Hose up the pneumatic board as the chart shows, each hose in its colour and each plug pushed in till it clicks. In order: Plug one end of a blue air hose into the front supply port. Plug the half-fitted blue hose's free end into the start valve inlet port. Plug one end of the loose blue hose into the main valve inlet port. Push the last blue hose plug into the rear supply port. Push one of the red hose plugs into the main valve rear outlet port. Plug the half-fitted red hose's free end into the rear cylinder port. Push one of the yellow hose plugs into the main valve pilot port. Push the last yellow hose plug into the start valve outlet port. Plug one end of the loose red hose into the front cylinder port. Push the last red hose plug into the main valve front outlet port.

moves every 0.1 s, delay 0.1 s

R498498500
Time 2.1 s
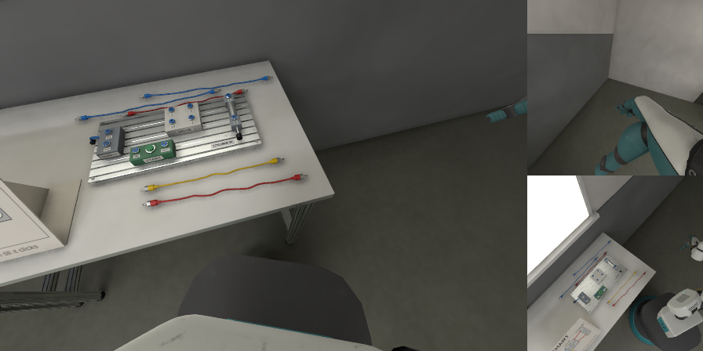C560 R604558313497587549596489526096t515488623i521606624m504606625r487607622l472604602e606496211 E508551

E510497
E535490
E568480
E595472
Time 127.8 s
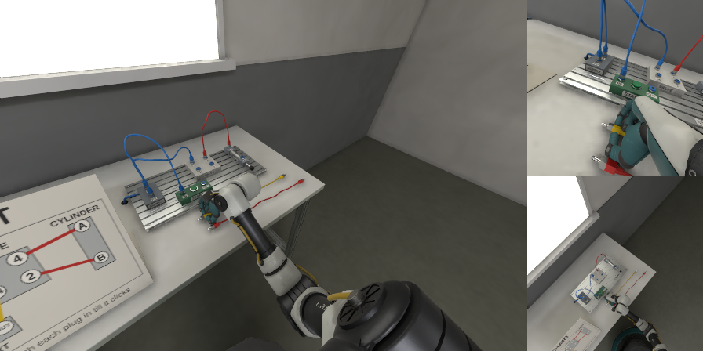C540 R461642357470592476437500577003t518533604i518560605m506543572r490540564l478539558e532631290 E459536

Rt499494503i499507503l500500501
Ri499504501
Rt499503501i500496501
Rl501500500
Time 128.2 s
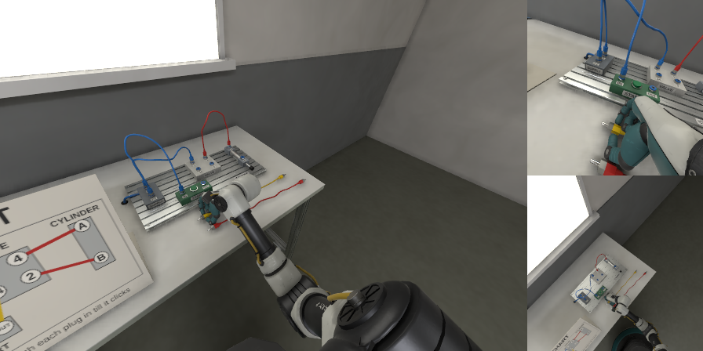C540 R461643357470592476437500577010t518529606i518566608m506544574r490540566l478539559e532631290 E459536

Rt500504500i501495500
Rt500503500i501494500
Ri501494500
Rt500502498i500496497m500500499
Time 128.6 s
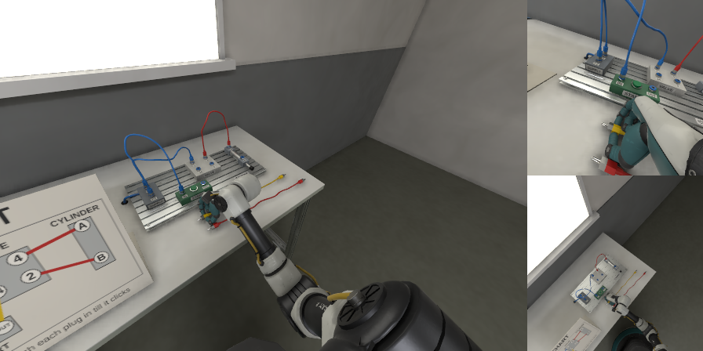C540 R461643357470592476437500577004t518532607i518560609m506544574r490540566l479539559e532631290 E459536

Rt501511493i502489492m500500497r500500498l500500498
Rt502519488i504483487r500500497
R500497499501500499500t502520488i504482488m500500497l500500497
R501486501504499499500t502517491i504484491m500500497r500500497
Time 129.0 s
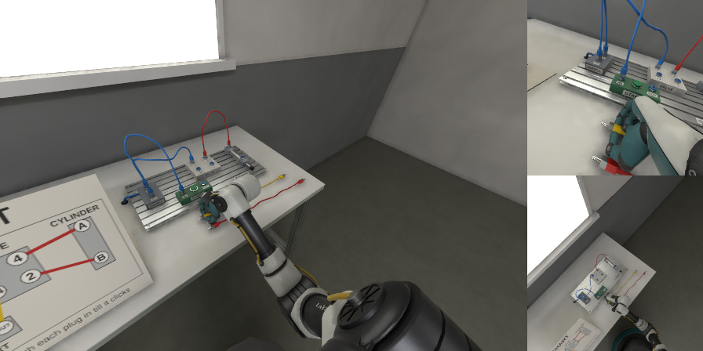C540 R461643357470592476437500577002t518534605i519558606m506544572r490540564l479540557e532631290 E459536

R504474506508499498500t501512495i502487494m500500497r500500497l501501498
R510471519512498497500t501508497i502490496m500500497l501501498
R515477531515498496500m500500497r500500497l500501498
R517483538517497495500m500500497l500500498
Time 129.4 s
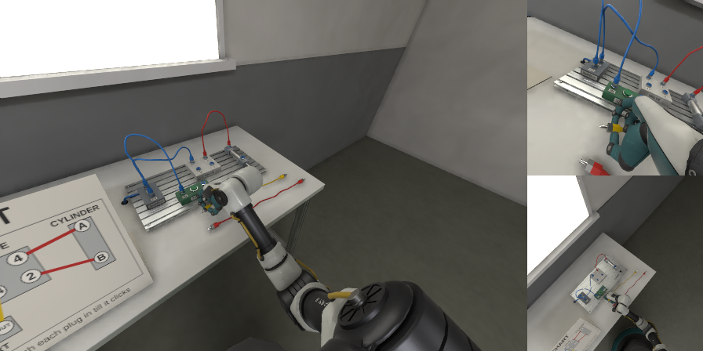C540 R464635363474596487435493576002t517534606i522559608m506544568r490540561l479540555e532630293 E459536

R516486539518497494500t502510495i500488493m500500497r500501497l500500498
R512489535518496493500t502512494i502486492m500500497l500501498
R507490531518496492500t502514492i503485490m500501498
R503491527518496491500t502516491i504483489m500501498r499501499l500501499
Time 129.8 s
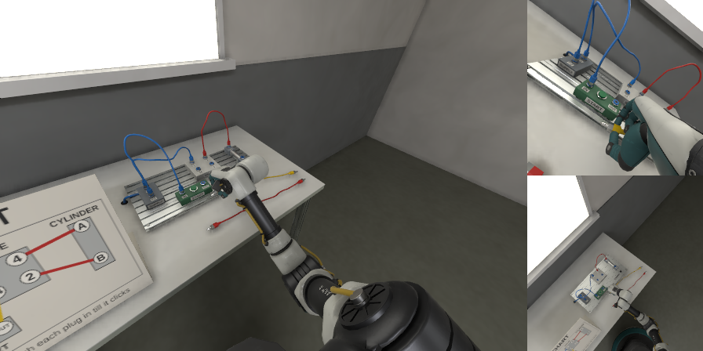C540 R469631377481598506431482570002t518534606i518559608m506544565r490541558l479541552e535626300 E459536

R501491525518497491500t502518490i504481488
R499492523517496491500t503520488i505480486l500500499
R498492522517496491500t502520488r500501499
R497491521517496490500t502518490i504481488
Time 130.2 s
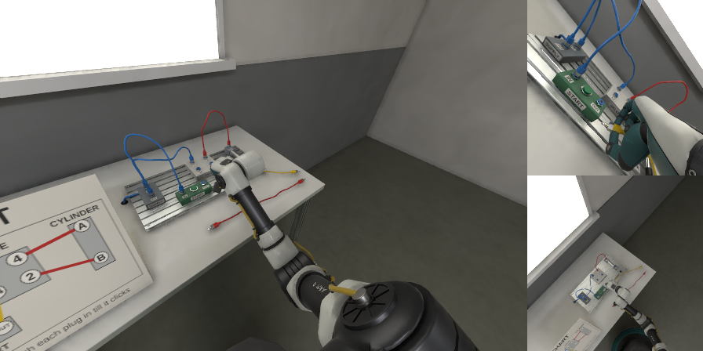C540 R471628390494595531424475560002t519534605i518558607m506545563r490542557l478542551e530625302 E459536

R494491519517496490500t501515493i503484491r500501499
R492490516516495489500t501511495i503488493m500501499r500501499l500501499
R490490514515495489500t501508497i502490495
R489490513515495489500t501508496i499490494
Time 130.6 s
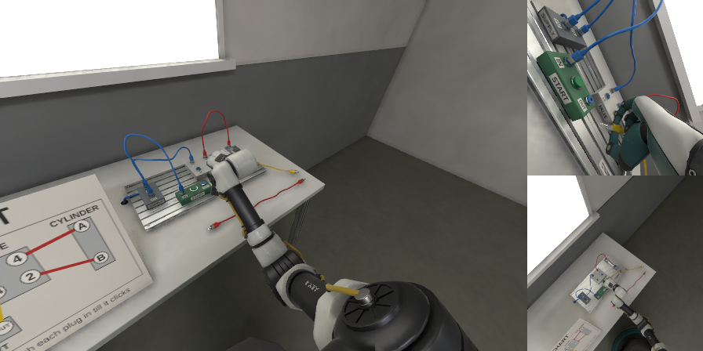C540 R469624399504586551417475549002t518534606i524558608m506545562r490543556l478542550e523623302 E459536

R488490512515495489500
R486490511515495488500
R484490511515495488500
R479491510515495488500
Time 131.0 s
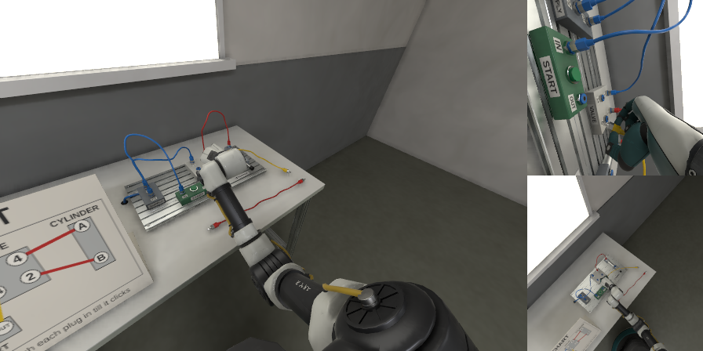C540 R464620405513572568410480538003t519534606i518559608m506546562r490543555l478543550e515622302 E459536

R476490508515495488500
R473491505514496489500
R472491503512496490500
R474494501510496491500t501510495i502489493m500499501l501499501
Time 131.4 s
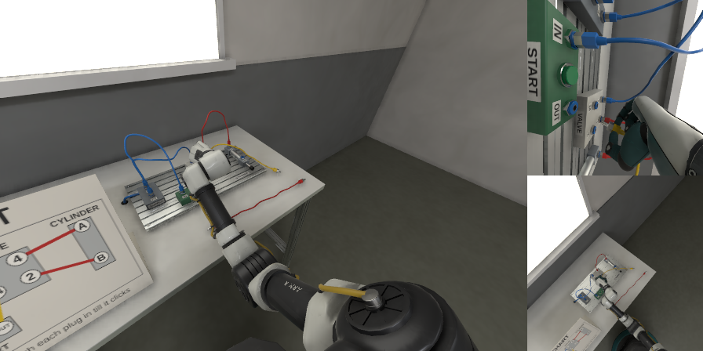C540 R455617409519555581405489530003t519534606i518559608m506546562r490543555l478543550e505619300 E459536

R478496501509496491500t501509496i502490494
R483501500508497493500
R488504500507497494500
R494508499506498495500t500509496
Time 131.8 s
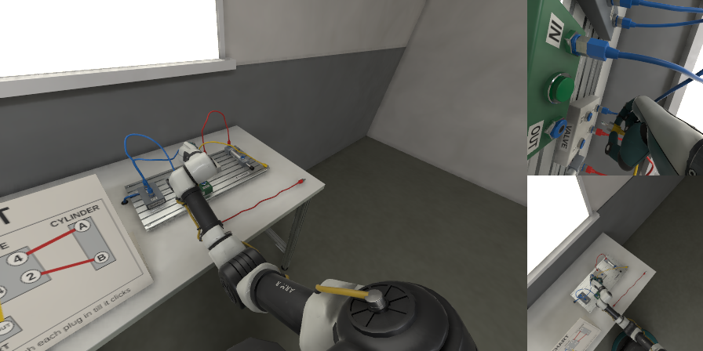C540 R446616411520543588403497524003t519534606i518558608m506545563r490543556l478542551e498617299 E459536

R498508498505498496500
R500506498t500510495i502489494
hold
hold
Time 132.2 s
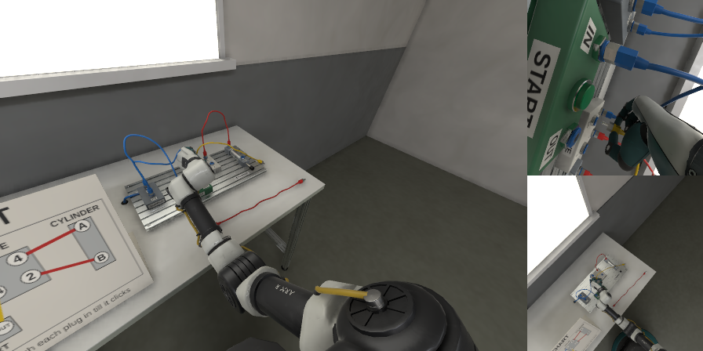C540 R445619411520538590402500522003t519534606i518558608m506545563r490543556l478542551e498618297 E459536

hold
hold
hold
hold
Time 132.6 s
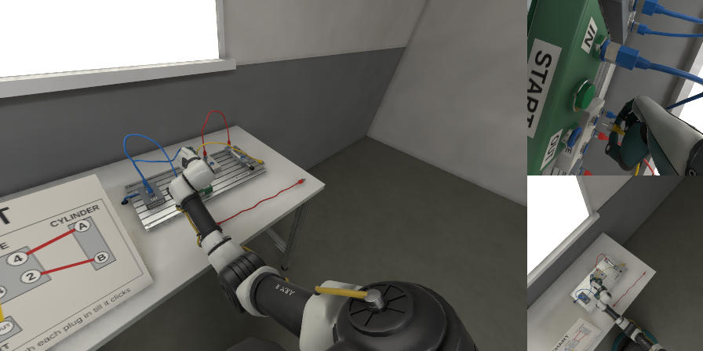C540 R445619411520538590402500522003t519534606i518558608m506545563r490543556l478542551e498618297 E459536

R501497499
hold
hold
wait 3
R500499498502500500500t500511495i502488494
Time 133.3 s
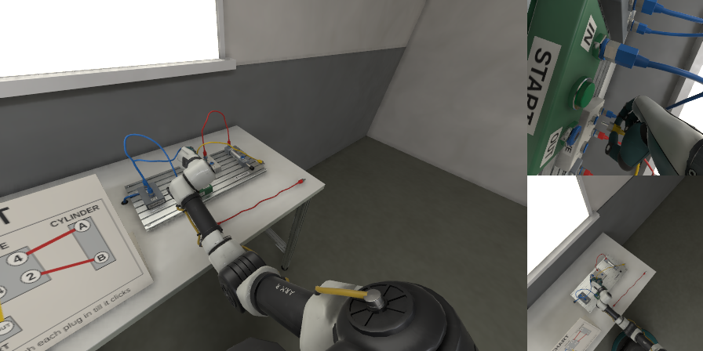C540 R446619411520538590402500522003t519534606i518558608m506545563r490543556l478542551e498618297 E459536

R500501498504500500500t500512494
R500502498504500500500i503487493
R500502498504500500500
R500501498504500500500
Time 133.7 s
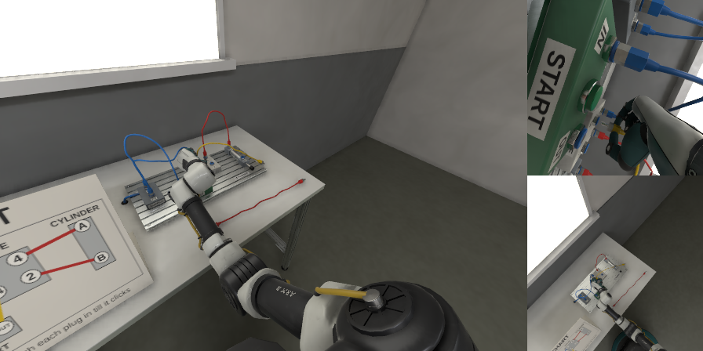C540 R446620411520534592402499522003t518534606i521558608m506545563r490543556l478542551e499619296 E459536

R500501498
R500501499
R500502499501500500500
R500504499t504512494
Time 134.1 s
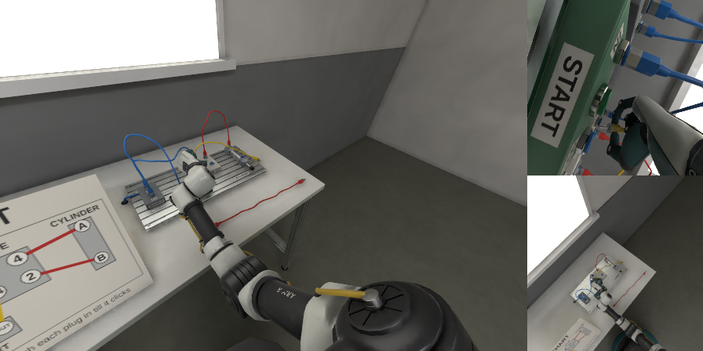C540 R446621411520531593402498522002t516534606i524558608m506545563r490543556l478542551e499619295 E459536

R500505498
R500508498t505513494i498486491
R501511498t505515492i498484489
R501512499t507518490i500481488
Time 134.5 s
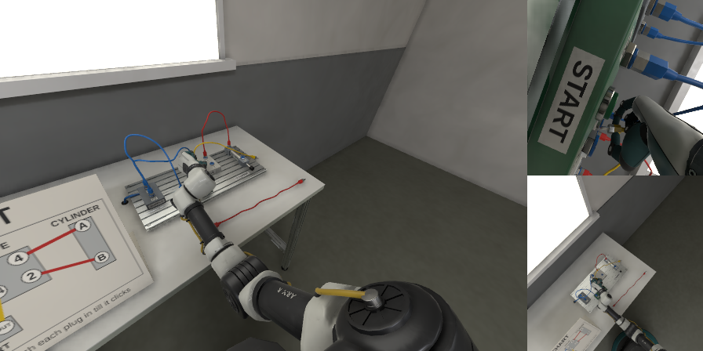C540 R445622411520530593402498522002t514535606i519558608m506545563r490543556l478542551e499620296 E459536

R501513499t509520488i505480487
R501516499t510522486i505478485
R502518498t510524484i505477483
R503520498t509524485
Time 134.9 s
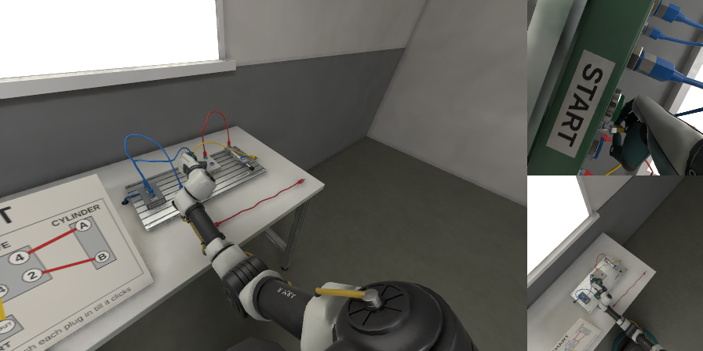C540 R445623412520529594402497521001t512535605i518558608m506545563r490543556l478542551e500620297 E459536

R503521498
R503521498t510522486
R501512499
hold
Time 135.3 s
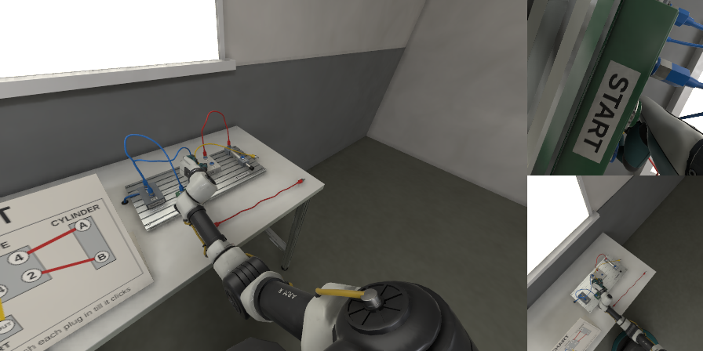C540 R445627411520530593402497522000t508537604i519557607m506545563r490543556l478542551e500620296 E459536

hold
R501504499t510517491i504482488
R500498498500500500500t504506498i501493497
R500497498t500499500i500501500
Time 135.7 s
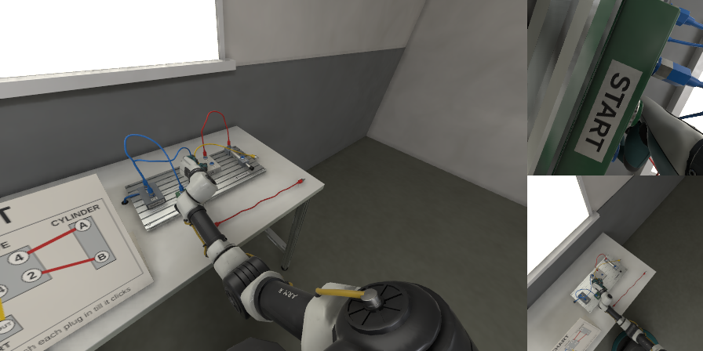C540 R446627411520531593402497522000t508537603i519557607m506545563r490543556l478542551e501620296 E459536

R500497498t500496500i500502499
Rt500495500i500504499
Rt505492503i499506500m500499505r500498504l500499504
Rt508493502i499506500m500498507r500499503l500499503
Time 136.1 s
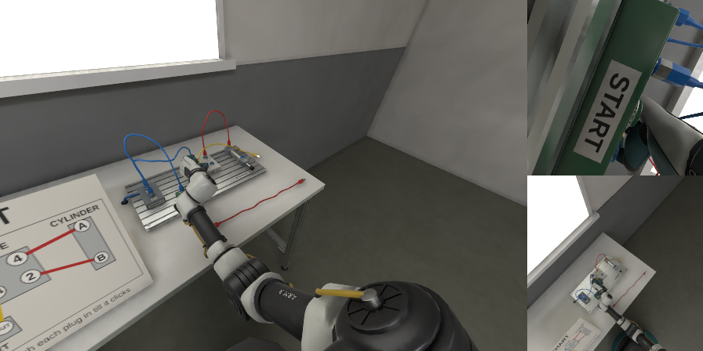C540 R446627410520530593402497522005t507532604i519561607m506545563r490543556l478542551e501621295 E459536

R500496499t508497501i499503500m500498508r500498506l501498506
R500491499498500499500m500500506l500499503
R499485499496500499500t503501500m500501504l500500503
R498482499494500499500m500501503r500500502l500500502
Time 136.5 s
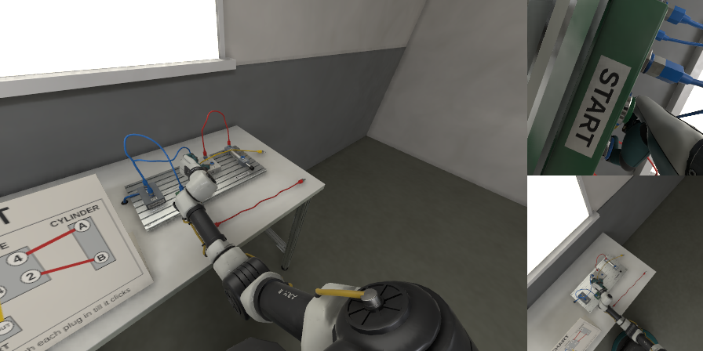C540 R446626410520531593402498522011t515528606i517566607m506543571r490541562l479540556e501621295 E459536

R498483499494500499500r500500502
R499487499r500500502
Rr500500502l501500501
Rr500500502
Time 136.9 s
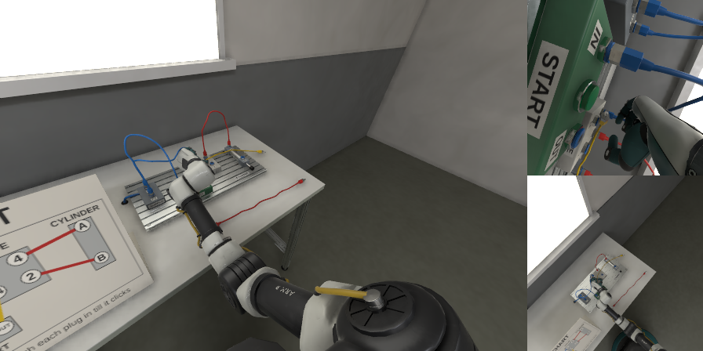C540 R445620410520537591402500522011t517528606i517566607m506543574r490540564l478540558e498618297 E459536

R500497499
Rl500500501
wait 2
R503484498497500501500t499489501i498512500
R508470496494501502500t498483510i498519512
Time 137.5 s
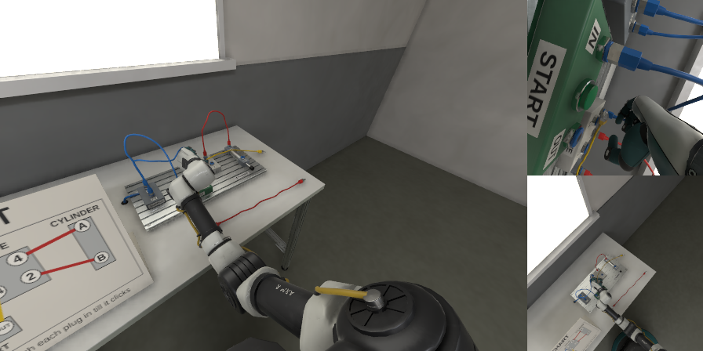C540 R446620410520537590402500522012t517528606i517566607m506543574r490540566l479540560e498618297 E459536

R521464491490502503500t497482512i498516511
R535471485485503504500t498489509i499509508
R543477481482503505500i500504503
R544483481481503505500t500498502
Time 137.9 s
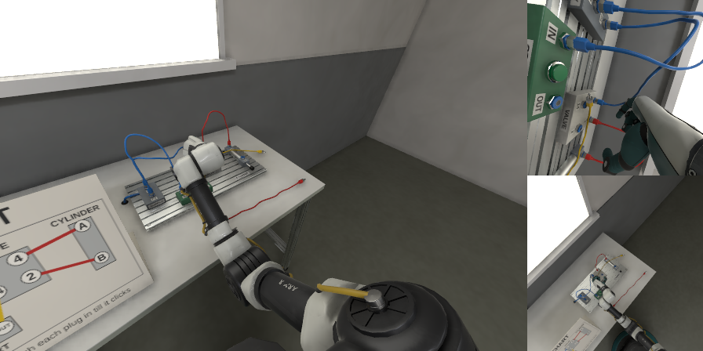C540 R456608406520552583403499524040t514509618i515585619m506544574r490540566l479540560e501617300 E459536

R544487482480503506500
R543489483480503506500t501499501
R543491483480503506500
R541494484481503505500
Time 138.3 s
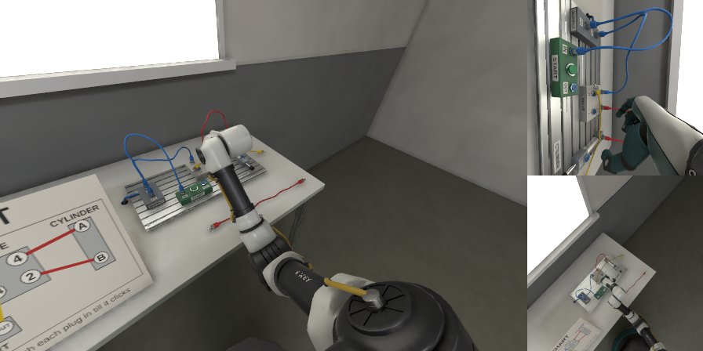C540 R472604399518573566404498528043t515507619i515587620m506544574r490540566l479540560e514617307 E459536

R538496485483503504500
R535499486485503504500
R527500489487502504500
R519500492490501503500
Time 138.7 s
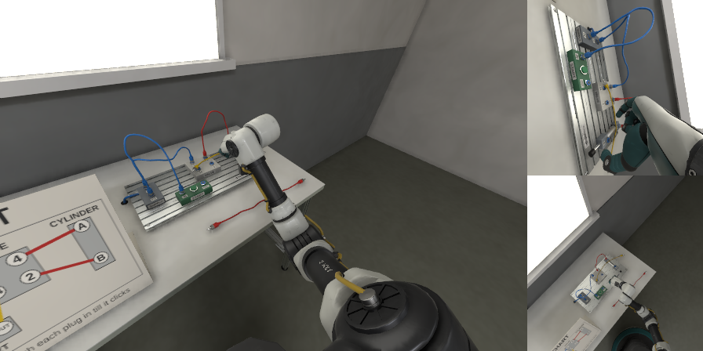C540 R487604392515587548405498532043t515507619i515587620m506544574r490540566l479540560e534614315 E459536

R509499495494501502500
R503499497
hold
hold
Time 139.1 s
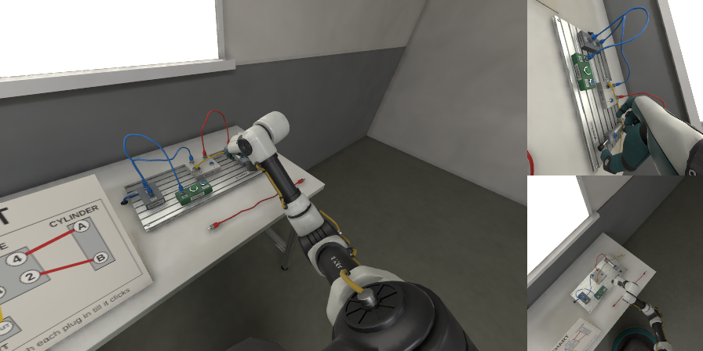C540 R490605391513590541406498533043t515507619i515587620m506544574r490540566l479540560e544611317 E459536

B500499501
B503493510
B509481527
B515469544
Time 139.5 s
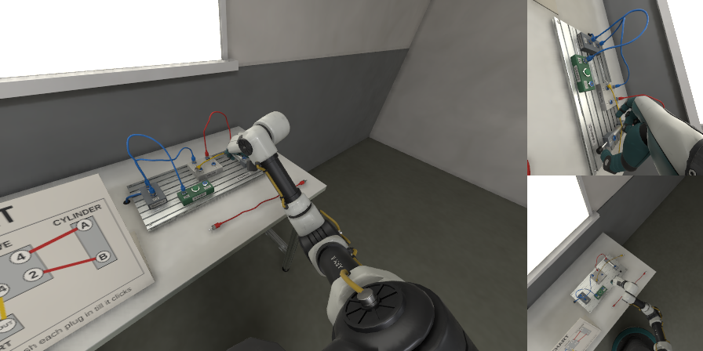C540 R490604391513590542406498533043t515507619i515587620m506544574r490540566l479540560e545611317 E459536

B519461556
B521458560
B520460557
B516467548
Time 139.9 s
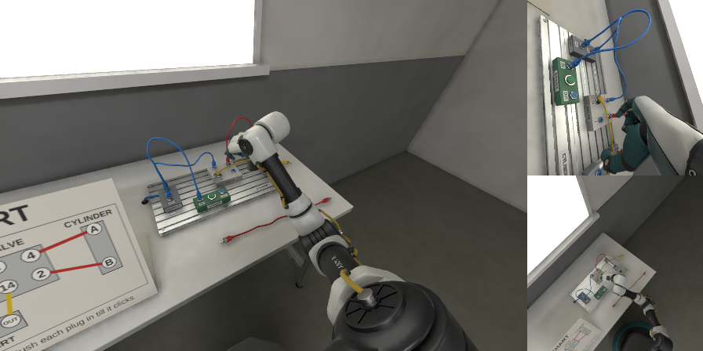C540 R490605391513590541406498533043t515507619i515587620m506544574r490540566l479540560e544611317 E459536

B511478533
B505491514
hold
hold
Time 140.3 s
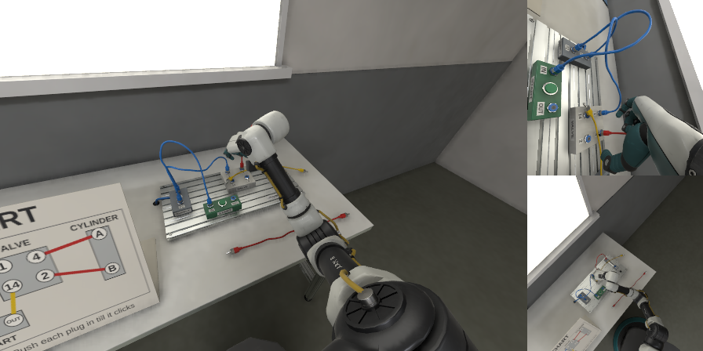C541 R490605389513590541406499533043t515507619i515587620m506544574r490540566l479540560e543611315 E459536

hold
hold
hold
hold
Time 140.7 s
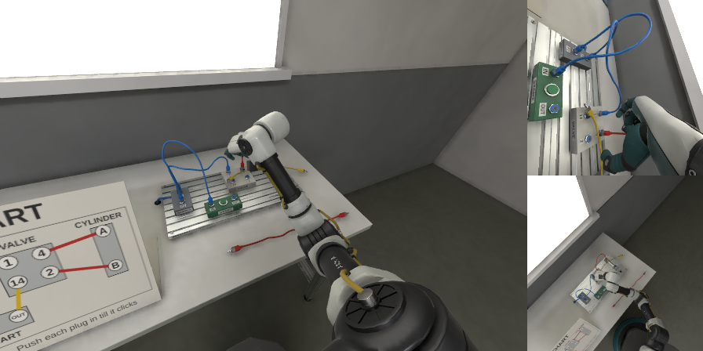C540 R490605391513590541406498533043t515507619i515587620m506544574r490540566l479540560e544611317 E459536

hold
hold
hold
hold
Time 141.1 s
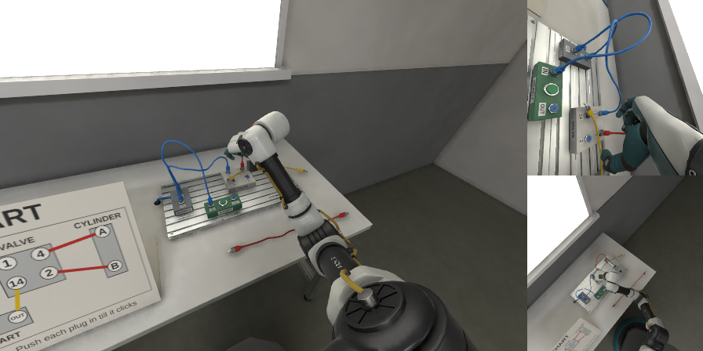C540 R490605391513590541406498533043t515507619i515587620m506544574r490540566l479540560e544611317 E459536

R499498499495501501500
R498499499490502502500
R497499499486503503500
R496501499484503503500
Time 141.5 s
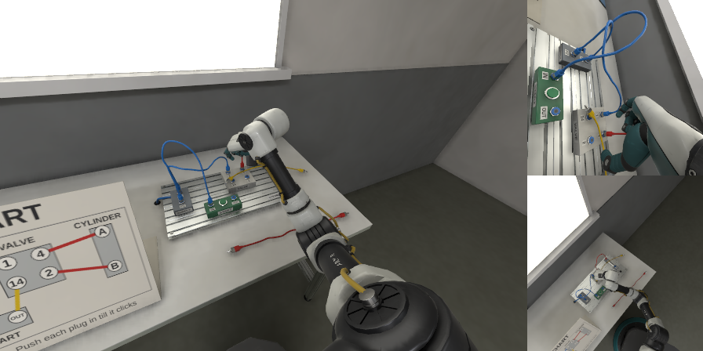C540 R490605391512594533406500535043t515507619i515587620m506544574r490540566l479540560e543610318 E459536

R496502499482503504500
R496503499481503504500
R497503499481504504500
R496503499481504504500
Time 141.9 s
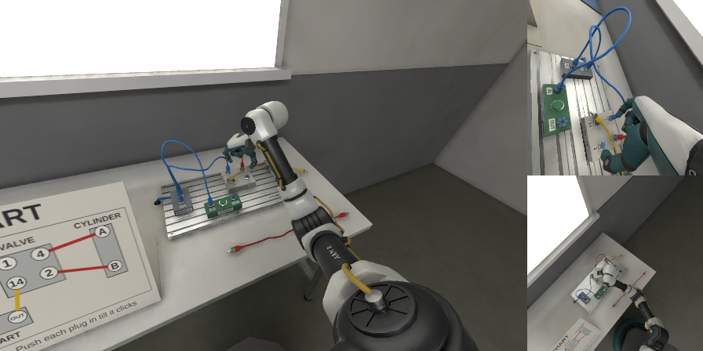C540 R488607390508599511408503538043t515507619i515587620m506544574r490540566l479540560e539605322 E459536

R496503498481504504500
R496503498482504504500
R497504499483503504500
R497504499485503503500
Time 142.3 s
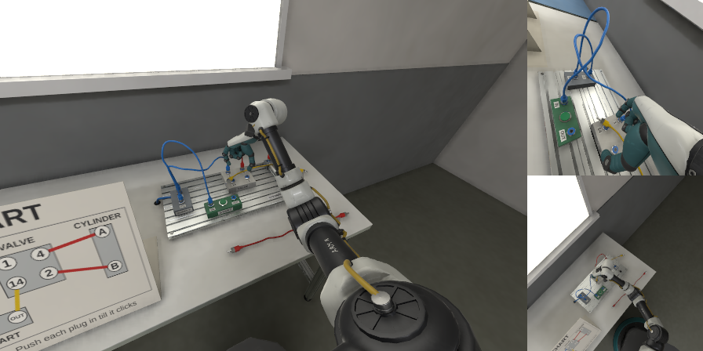C540 R486609389502598481410510542043t515507619i515587620m506544574r490540566l479540560e536600326 E459536

R497504499487503503500
R497504498488503503500
R498507498490502502500
R498510498492501502500
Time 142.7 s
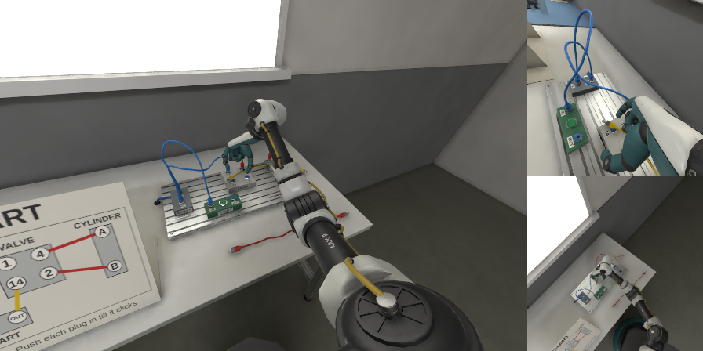C540 R485612388496593463411514543043t515507619i515587620m506544574r490540566l479540560e533596328 E459536

R499512498494501501500
R500511499496501501500
R500507499
hold
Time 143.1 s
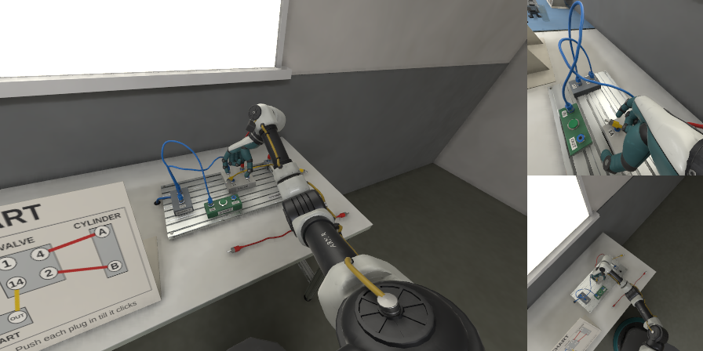C540 R485617388494590456411516543043t515507619i515587620m506544574r490540566l479540560e532596328 E459536

hold
hold
R499505500
R497512500
R496515500
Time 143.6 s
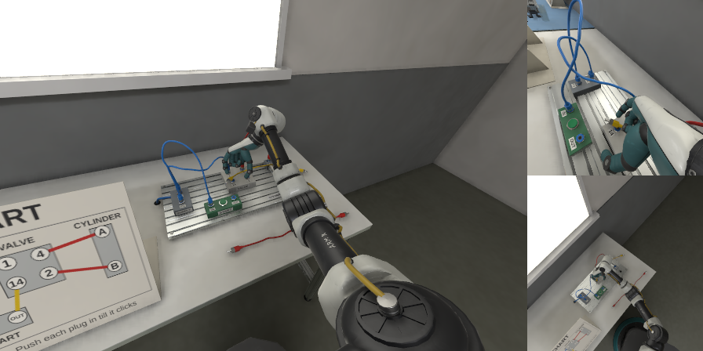C540 R485618388494590456411515543043t515507619i515587620m506544574r490540566l479540560e532596328 E459536

R497513499500501499500
R498510499
R500507498
R505503496
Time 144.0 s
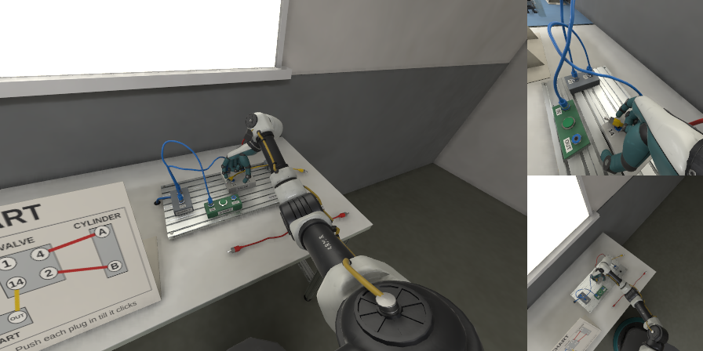C540 R483624388495590456412516544043t515507619i515587620m506544574r490540566l479540560e531598327 E459536

R510500494
R514498492
R513497492t500503497i500495493
R509493494t501512487i501488487
